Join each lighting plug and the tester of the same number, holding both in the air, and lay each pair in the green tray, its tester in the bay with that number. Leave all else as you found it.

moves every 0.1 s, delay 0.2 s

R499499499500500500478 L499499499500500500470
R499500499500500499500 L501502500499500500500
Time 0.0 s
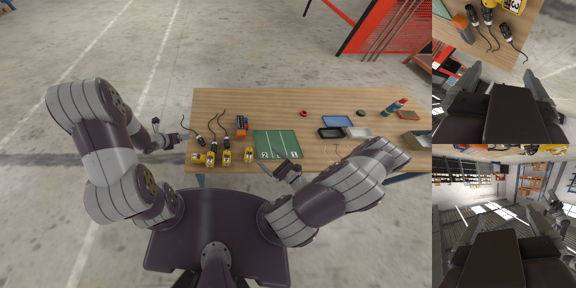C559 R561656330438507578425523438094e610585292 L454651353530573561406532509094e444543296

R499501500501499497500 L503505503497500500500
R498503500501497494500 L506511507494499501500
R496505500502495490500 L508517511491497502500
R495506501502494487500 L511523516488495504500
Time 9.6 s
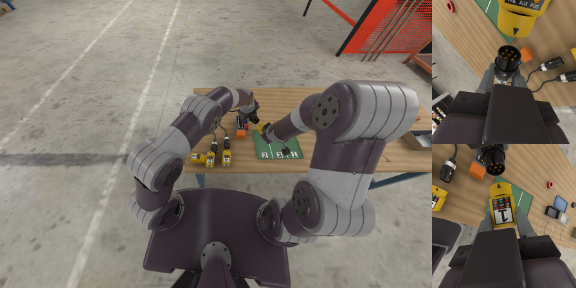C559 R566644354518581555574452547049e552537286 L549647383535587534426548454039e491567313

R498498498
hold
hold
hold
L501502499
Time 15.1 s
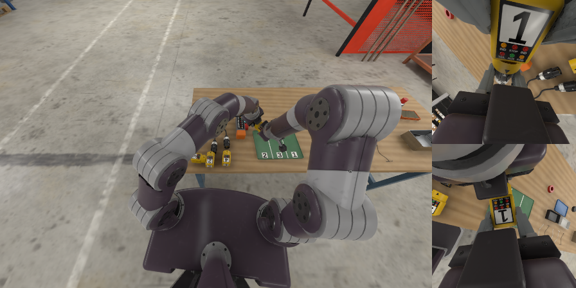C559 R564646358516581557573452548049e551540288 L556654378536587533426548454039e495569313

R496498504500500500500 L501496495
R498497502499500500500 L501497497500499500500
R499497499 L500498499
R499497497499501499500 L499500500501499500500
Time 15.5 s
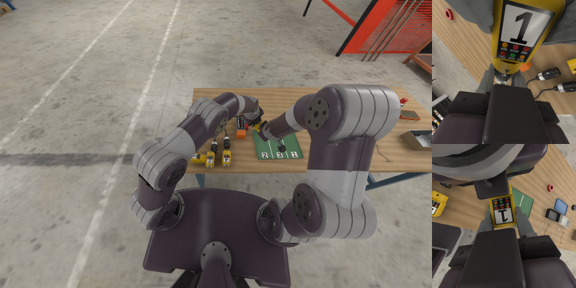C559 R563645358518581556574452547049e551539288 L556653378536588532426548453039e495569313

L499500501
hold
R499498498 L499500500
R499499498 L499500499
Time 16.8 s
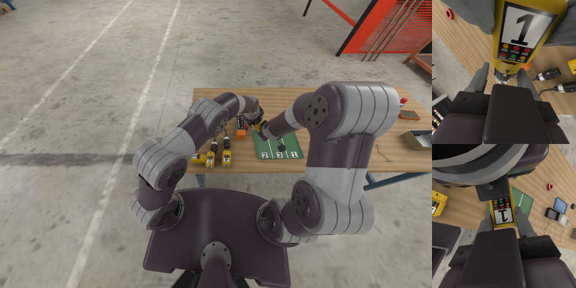C559 R563645358519581555574451546049e551539289 L556653378536587533426548453064e495569313

L494492499
R501499499501500501500 L488486498500499500500
R507502500501501503500 L480481496499498500500
R516505501502504505500 L472484494497497499500
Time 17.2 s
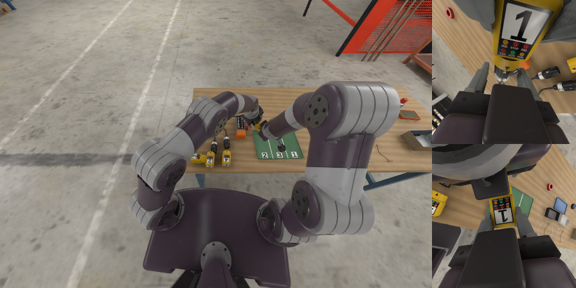C559 R563645358519581555574451546049e550539288 L554651378536587533426548453064e494568312

R526510503502506507500 L464492491495495499500
R529511503502506508500 L465500490494494499508
R525509501502505506500 L473505492494495499500
R521507499502505504500 L479508493495495499500
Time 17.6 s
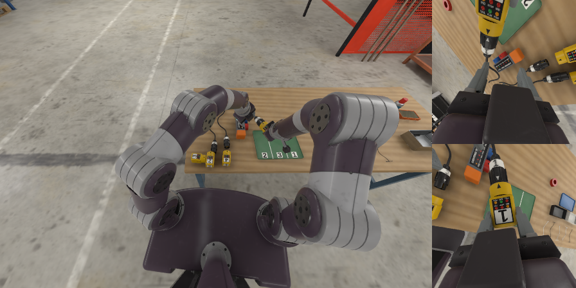C559 R572649359514582555581458541049e555544288 L542646376536588531430547446065e487561309

R520507500502504505500 L480509493495495499500
R519507502502504505500 L481509494495496499500
R524509503502505506500 L475512492494495498500
R536513503503507509500 L464518486492492498500
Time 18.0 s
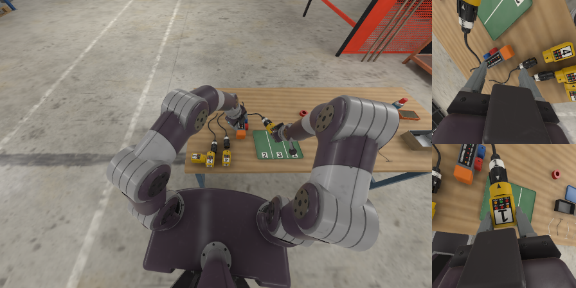C559 R582653360512582556586463535049e561548290 L533650373535590527435544438072e482559308

R545518503503509512500 L456522483490490497500
R549519504503510513500 L454524483489489497500
R549519505503510512500 L453524484489489497500
R550519505504511512500 L452524484489489497500
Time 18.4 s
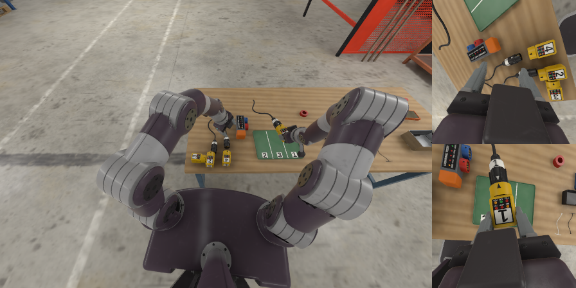C559 R601662362505581558595479522049e579553300 L515659367536591519447537423072e473560308

R547517504504510511500 L452524483489490497500
R542515504503509510500 L452525482489490498500
R534511503503507508500 L452525483489489498500
R523507502502505505500 L452524483489489497500
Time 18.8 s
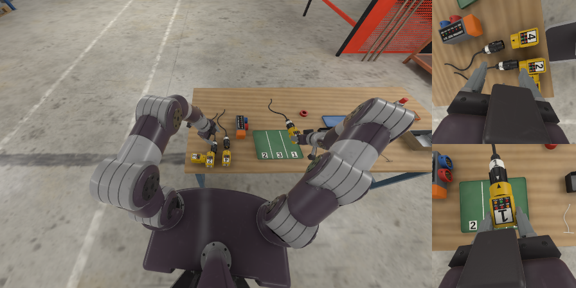C559 R618670364499580560599494509049e592561303 L497669361539592511460527412072e465563309

R513503501501503502500 L452524483489489497500
R505499501 L452524484489489498500
L454523484489490498500
R499498499501501500500 L459521485490491498500
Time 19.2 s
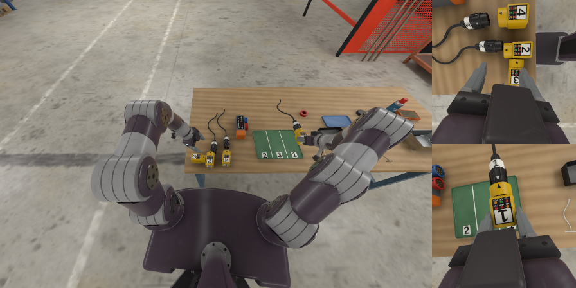C559 R627673365498579561600501503049e600569303 L475680354542591502478512403072e452570314

R499498499 L468516489493493499500
R500498499501500500500 L478511492495495499500
L487506495497497500500
L494502497
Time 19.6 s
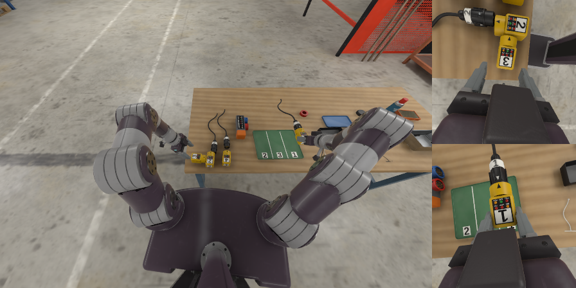C559 R628673365498579562600501502049e601569303 L461687350546589496489501401072e443576317

L498500499
R499498499
hold
hold
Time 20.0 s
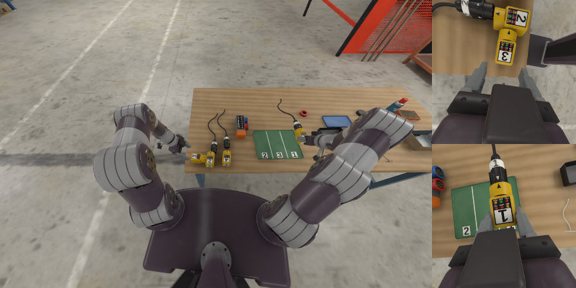C559 R628673365498579562600501502049e601569303 L460688349545589496490500400072e442577317

hold
R499498500 L498500499
hold
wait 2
R500503499 L501501499
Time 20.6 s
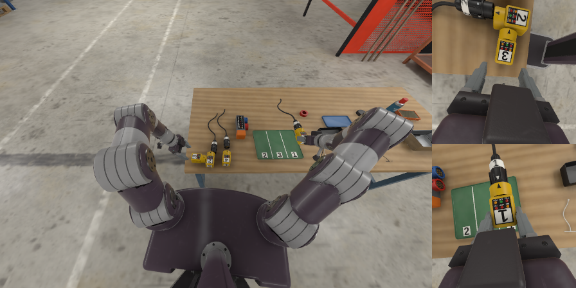C559 R628673365498579562600501502049e601569303 L460688349545589496490500400072e442577317

R500509499 L504503498
R500518499 L508508498
R500526500 L510514498
R500534499 L512519498
R501537499 L513521498
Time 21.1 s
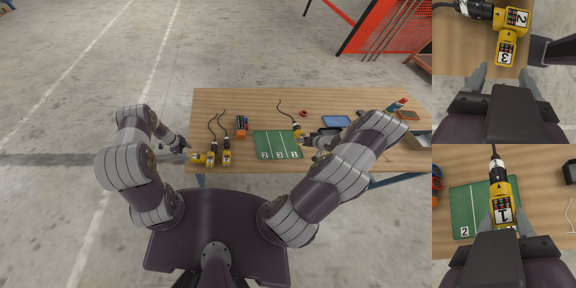C559 R628680365498579562600501502049e603576305 L462691349545589495490500401072e443580318

R501535499 L511520498
R500529499 L508516497
R499521498 L505511498
R500513498 L502505499501500500460
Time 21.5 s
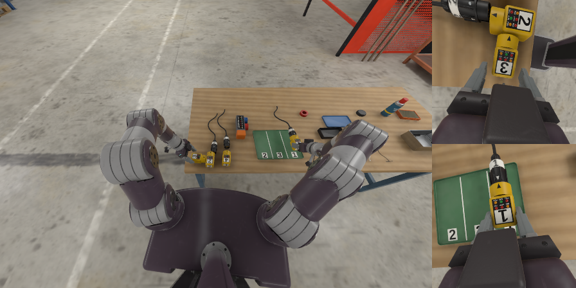C559 R628694365498579562600501503049e605586307 L467699348545589495490500401072e445585320

R500507499 L500502499500500500460
R499504499500500500516 L499500499500500500460
L499500499500500500490
L499500499500500500490
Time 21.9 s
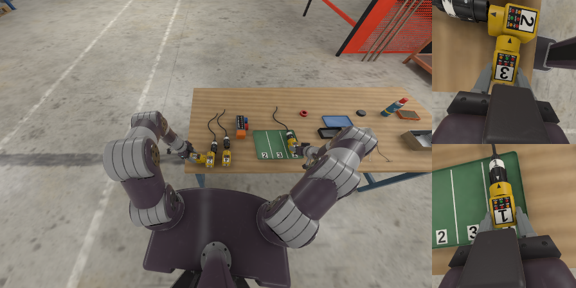C559 R628701365498579562600501502052e606593308 L469702348545589495490500401049e446588321

L499500499500500500490
L499499499
L499494499
R499498499 L500487499
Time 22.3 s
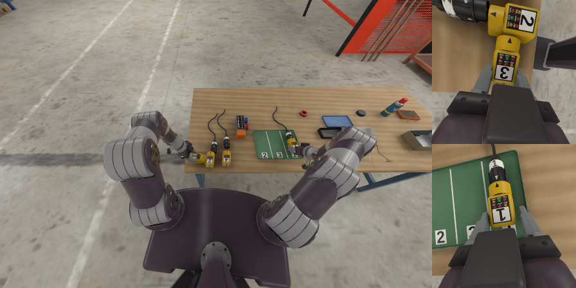C559 R628702365498579562600501503065e606594308 L468702348545589495490500401049e446588321

R499494497 L500477499
R499488494 L500468499500499500500
R499478490 L500465498501497501500
R497470486 L501467498501495503500
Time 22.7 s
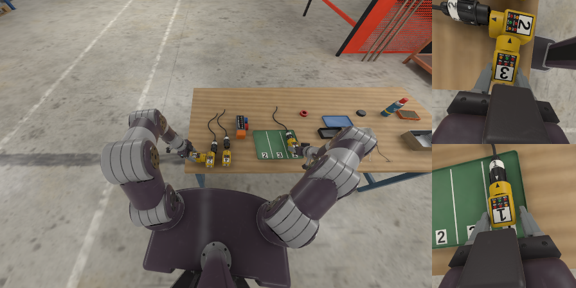C559 R628700364498579562600501502065e606591307 L469695348545589496490500400049e447580318

R490467487 L502474498502492505500
R481468490498500501500 L502482497502489506500
R469475496497500502500 L503488498503487507500
R459482501496500503500 L503491498504486509500
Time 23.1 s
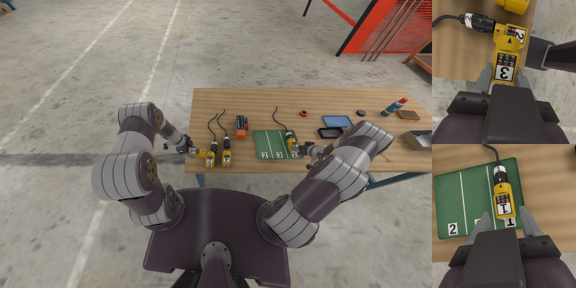C559 R627690360498579562600501502065e605581304 L469684348540592501498502400049e449570313

R452488504496500503500 L503492498505485509500
R449491506495501503500 L503492497506486509500
R447493507495501503500 L502492497507487509500
R446494507495500503500 L502492497507487509500
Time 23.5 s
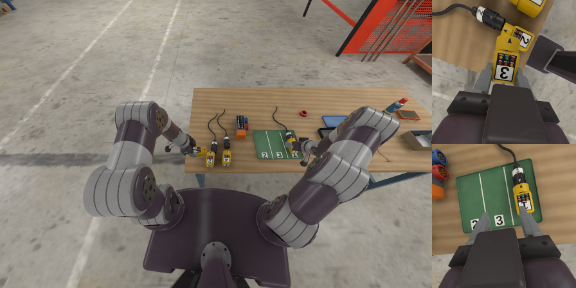C559 R611681360496582558600504501065e595570306 L471680347526595514519509402049e455563305

R447496507495500503500 L503491497508488509500
R446498507495500502500 L503491497509488509500
R447499506495499502500 L503490498510489508500
R447499506495499502500 L503491497511489508500
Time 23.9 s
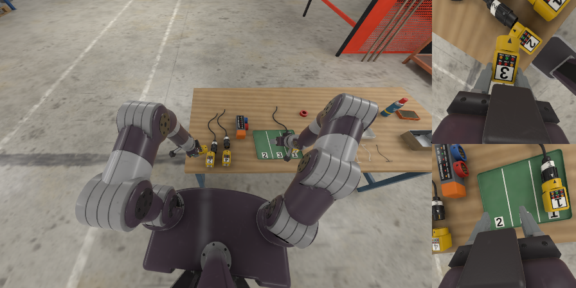C559 R589679364494586551600508499065e580564312 L472677346509596528535524409049e462558300

R447499507495499501500 L503491497512489508500
R448500507495498500500 L503490497512489507500e519500496
R448501507496498499500 L503490497512489507500e521499500
R449502507496498499500e479502502 L504490497512490507500e523502500
